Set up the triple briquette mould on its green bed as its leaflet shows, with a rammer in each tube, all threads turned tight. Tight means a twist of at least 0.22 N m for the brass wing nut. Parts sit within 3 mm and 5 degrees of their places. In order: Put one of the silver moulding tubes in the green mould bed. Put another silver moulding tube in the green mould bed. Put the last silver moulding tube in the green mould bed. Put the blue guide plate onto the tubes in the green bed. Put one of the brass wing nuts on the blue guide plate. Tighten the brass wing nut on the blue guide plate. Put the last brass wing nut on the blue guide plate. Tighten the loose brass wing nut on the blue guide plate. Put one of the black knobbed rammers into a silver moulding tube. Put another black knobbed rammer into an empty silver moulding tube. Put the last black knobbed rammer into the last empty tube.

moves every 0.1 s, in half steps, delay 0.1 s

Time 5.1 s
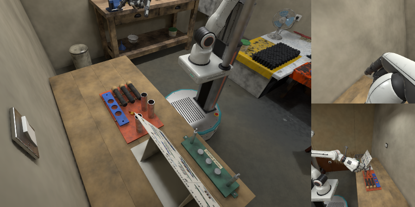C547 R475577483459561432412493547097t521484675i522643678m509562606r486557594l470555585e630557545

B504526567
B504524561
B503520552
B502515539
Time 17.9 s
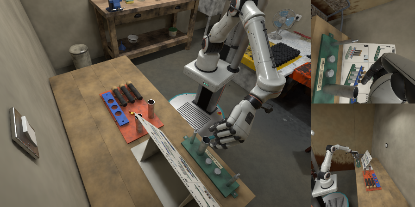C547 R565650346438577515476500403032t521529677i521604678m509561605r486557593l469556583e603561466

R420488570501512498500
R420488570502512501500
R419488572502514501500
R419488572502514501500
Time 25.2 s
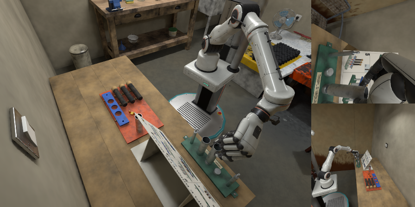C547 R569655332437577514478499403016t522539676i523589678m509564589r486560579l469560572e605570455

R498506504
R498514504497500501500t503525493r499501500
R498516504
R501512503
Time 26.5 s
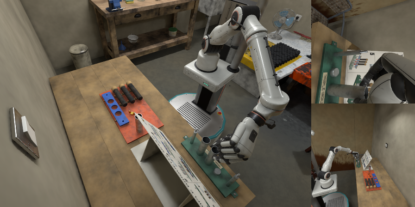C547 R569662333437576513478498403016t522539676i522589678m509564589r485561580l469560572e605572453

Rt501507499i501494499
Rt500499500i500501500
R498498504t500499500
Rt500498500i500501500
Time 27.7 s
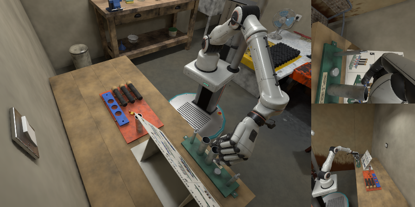C547 R569661333437576513478498403032t521530677i521604679m509562603r486557589l470556582e605572454

R523436503501502494500r500500503l500500502
R503434514501506487500
R465444531499510478500r500501502
R431460544498512469500
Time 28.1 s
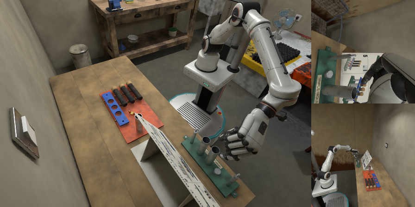C547 R572649334442580515475500403031t521530677i521604679m509562605r486556593l470556584e605569457

R409470555495514465500
R408474556493514466500
R408474558490514467500
R408474558491514470500
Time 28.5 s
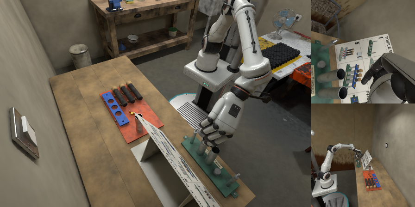C547 R554644345465592516467503406031t521530677i521604679m509562605r486557594l470556584e596561467

R406476562489514469500
R406478562488514471500
R405480564488516473500
R408480563486516472500
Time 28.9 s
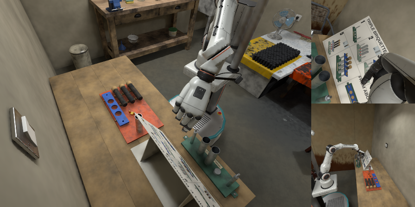C547 R535639358488599510458504409031t521530677i521604679m509562605r486557594l470556584e588556478

R411482564485516474500
R413480565484516476500
R413484565484518476500
R410488563483518478500
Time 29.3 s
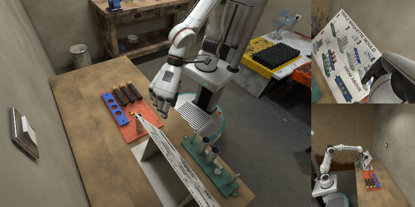C547 R516636371508600498448503415031t521530677i521604679m509562605r486557594l470556584e582554486

R408496556483516478500
R403504550482516477500
R400510540481516479500
R400518535482516481500
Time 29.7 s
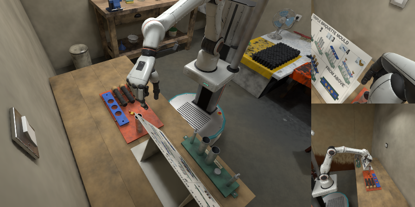C547 R496635381525595483439502421031t521530677i521604679m509562605r486557594l470556584e573555490

R403530528481516483500
R415542520480516485500
R455550504487512490500
R496552489
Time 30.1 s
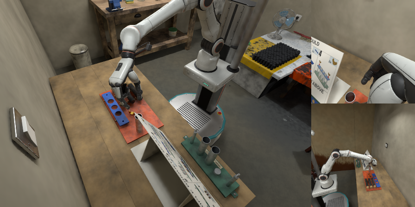C547 R476643385534588467430500428031t521530677i521604679m509562605r486557594l470556584e559561488

R514534487497502501500
hold
R504498502
hold
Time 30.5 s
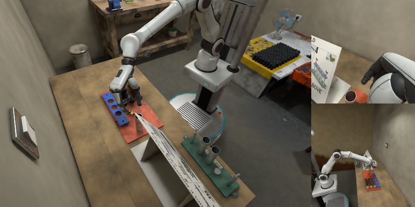C547 R478649383534587465430499429031t521530677i521604679m509562605r486557594l470556584e557563487

hold
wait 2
R503498499
hold
hold
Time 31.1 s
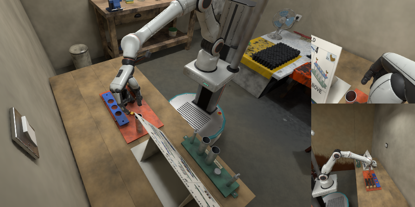C547 R478649383534587465429499429031t521530677i521604679m509562605r486557594l470556584e558563487

R501498503
hold
R504508500
R512530492
R519544486502500501500
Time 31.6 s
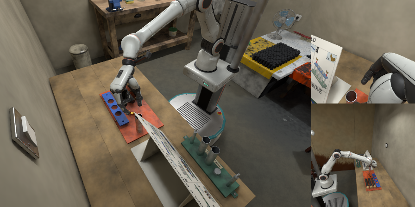C547 R478649383534587465429499429031t521530677i521604679m509562605r486557594l470556584e557563486

R519544486
R516538487500500500500
R513534490
R512524492
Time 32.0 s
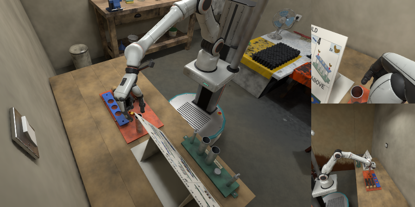C547 R482659379534588466430500429031t521530677i521604679m509562605r486557594l470556584e557565484

hold
hold
R501498503
hold
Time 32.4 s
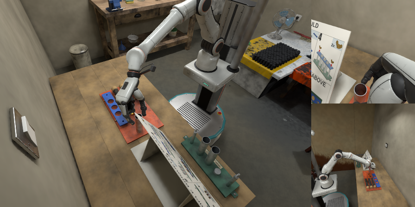C547 R483662378534588466430500429031t521530677i521604679m509562605r486557594l470556584e556565483

Rt500505500i500493499
hold
Rt500505500i500494500
Rt500504500i500496500
Rt500504500i500496500
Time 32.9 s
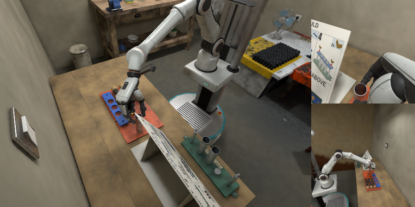C547 R483662378534588466430500429023t521535677i522597678m509562605r486557594l470556584e556565483

Rt500504500i500495500
Rt500504500i500495500
Rt500499500i500495500
Rt501508498i501493498m499500499r500500499l501500499
